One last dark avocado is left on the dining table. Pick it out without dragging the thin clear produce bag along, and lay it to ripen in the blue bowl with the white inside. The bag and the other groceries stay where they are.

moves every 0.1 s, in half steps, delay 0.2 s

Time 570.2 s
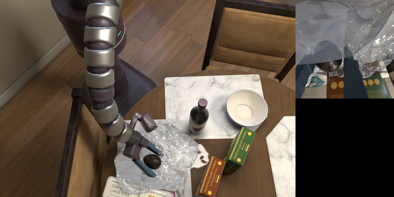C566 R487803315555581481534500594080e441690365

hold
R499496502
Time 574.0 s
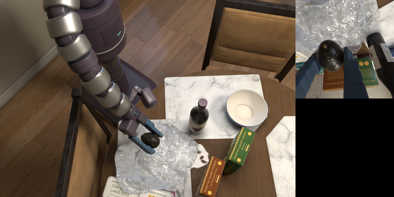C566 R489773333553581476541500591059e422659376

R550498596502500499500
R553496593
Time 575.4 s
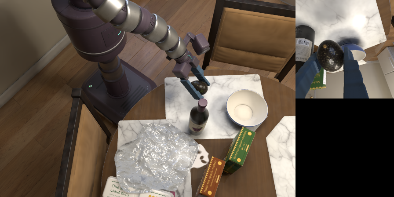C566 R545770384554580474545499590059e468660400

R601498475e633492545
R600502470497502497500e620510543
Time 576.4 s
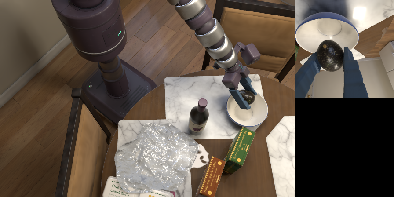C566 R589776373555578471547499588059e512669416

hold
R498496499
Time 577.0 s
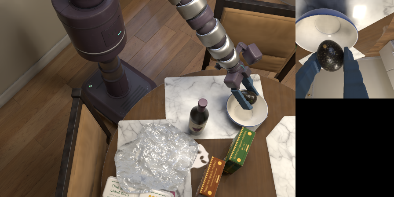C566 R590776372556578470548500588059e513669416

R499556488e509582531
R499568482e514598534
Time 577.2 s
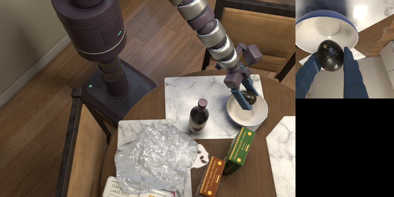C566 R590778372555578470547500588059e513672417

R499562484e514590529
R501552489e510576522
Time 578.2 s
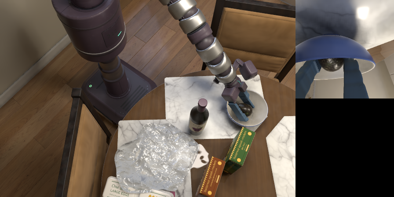C566 R591800368555578469548501588059e516700425

hold
R496496499
R493498498
hold
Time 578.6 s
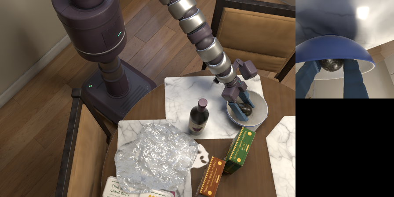C566 R591800368555577469548501588059e516700425

hold
hold
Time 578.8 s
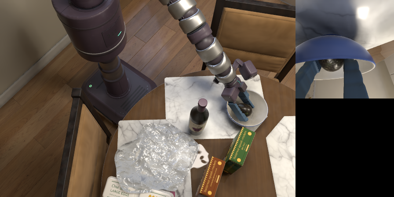C566 R591800367555577469548501588059e516700425

R498498499500500500512
hold
hold
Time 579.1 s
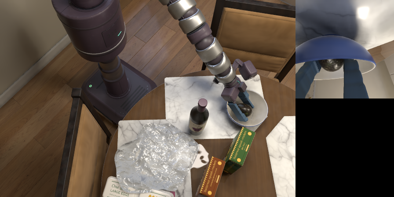C566 R591800367555577469548501588059e516700425

hold
R496496501
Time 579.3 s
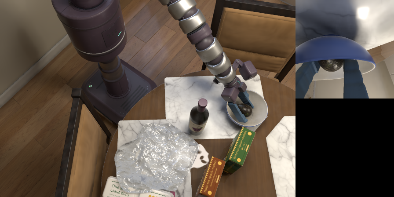C566 R591800367555578469548501588070e516700425

R497492503
R493480506500500500503
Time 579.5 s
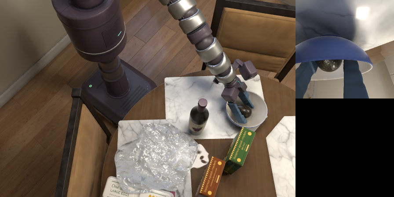C566 R591800367555578469548501588071e516700425

R488460510
R482442511500500500506
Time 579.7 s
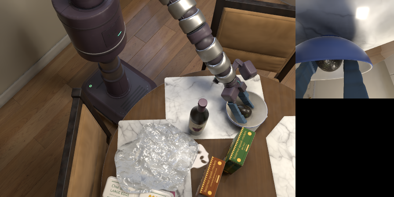C566 R591800368555578469548501588071e516700425

R475430515
R469428515500500500506e470414483
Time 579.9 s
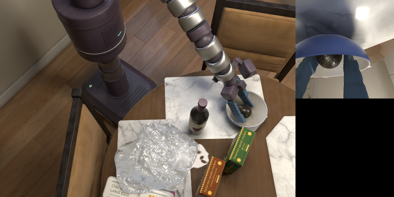C566 R590796368555577469548501588074e515696425

R471436516e469422478
R473446516502500501500e473422458
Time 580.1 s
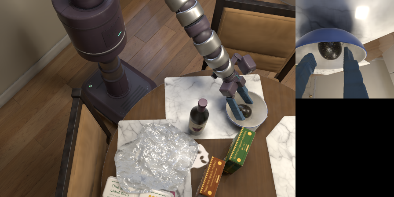C566 R587789370555577468549501587078e512687425

R477440513502500501507e474412439
R472432512e474406439
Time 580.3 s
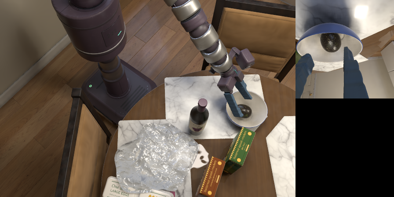C566 R584783372555577468548501588084e509679424

R466430512500498500503
R465440508
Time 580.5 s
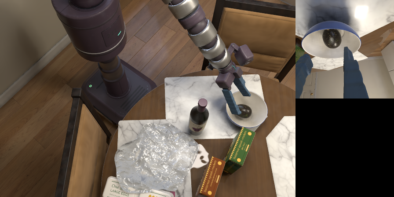C566 R582775374555577468549501587091e504665416

R475452507
R484472502
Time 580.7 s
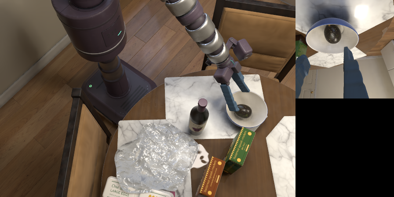C566 R579770376556577468548501587095e502661414

hold
R496498499
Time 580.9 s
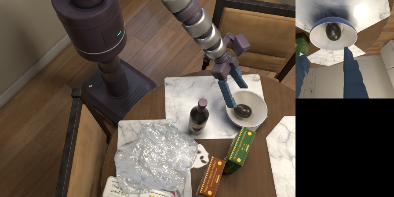C566 R576765377556577468548501588095e499656413

hold
hold
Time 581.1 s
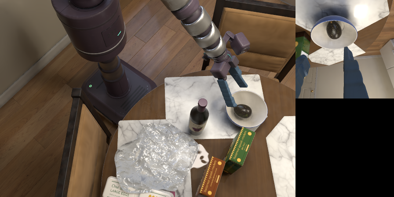C566 R576764376555577469548501588095e499654412

hold
hold
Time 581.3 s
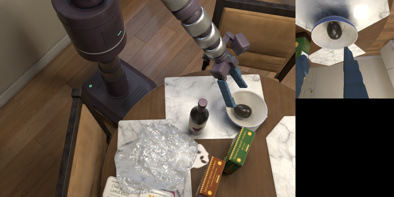C566 R576764376555577469548501588095e499654412

R501496504
hold
hold
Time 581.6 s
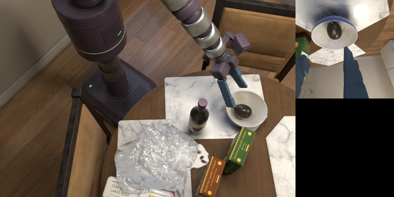C566 R576764376555577469548501588095e499654412

hold
hold
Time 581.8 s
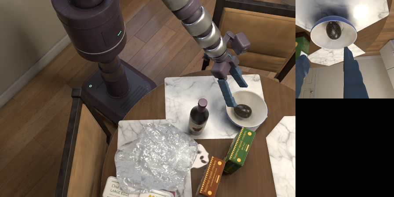C566 R576764377555577469548501588095e500654412

hold
hold
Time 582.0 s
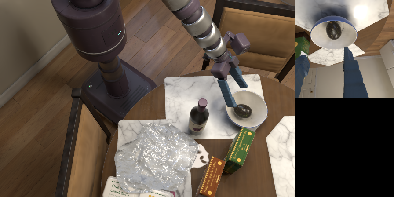C566 R576764377555577469548501588095e499654412

hold
hold
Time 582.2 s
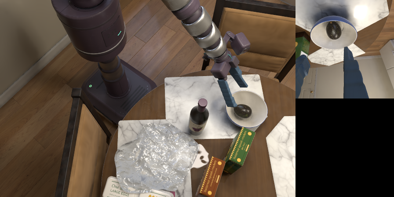C566 R576764377555577469548501588095e499654412

R498496501
hold
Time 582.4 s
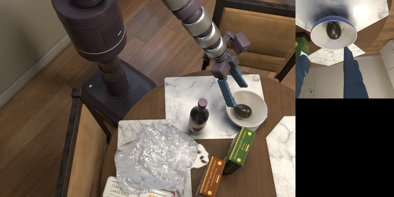C566 R576764377555577469548501588095e499654412

hold
hold
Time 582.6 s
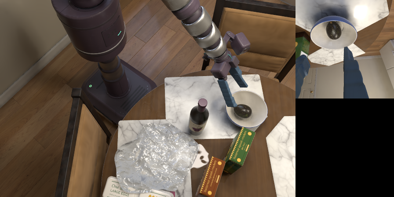C566 R576764377555577469548501588095e499654412

done
